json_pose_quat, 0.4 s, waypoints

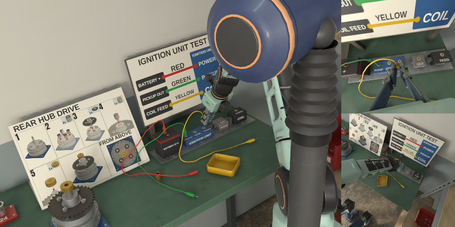R 677 -208 98, 54 -3 -84, 9 -99 9, 11. Base. Camera -386 524 861, 77 -41 -49, -53 -84 -12
{"arm": {"position": [0.677, -0.208, 0.098], "rotation": [0.031, 0.957, 0.058, 0.281], "gripper": 0.011}, "base": [0.000, 0.000, 0.000]}

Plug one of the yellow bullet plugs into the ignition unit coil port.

{"arm": {"position": [0.699, -0.175, 0.089], "rotation": [0.001, 0.941, 0.000, 0.338], "gripper": 0.000}}
